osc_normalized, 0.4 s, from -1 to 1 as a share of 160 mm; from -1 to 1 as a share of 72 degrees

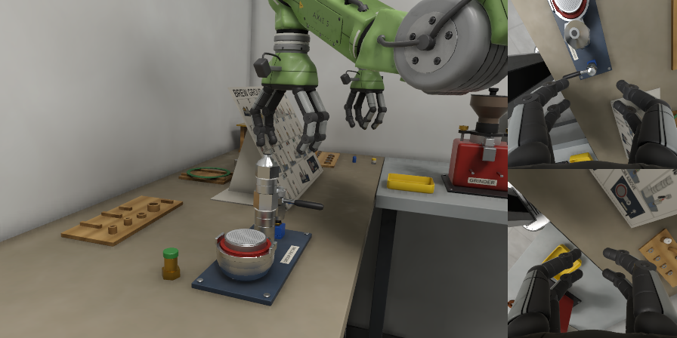R 404 -424 170, 0 0 -100, 90 -43 0, 31, tips 18 -23 146, 18 24 147, -18 24 147, -18 -24 147. L 347 90 180, 0 0 -100, 100 -7 0, 70, tips 18 43 147, 18 -43 147, -18 -44 147, -18 43 147. Base. Camera -9 682 287, 57 -79 -22, -81 -59 3

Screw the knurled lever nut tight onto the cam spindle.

done
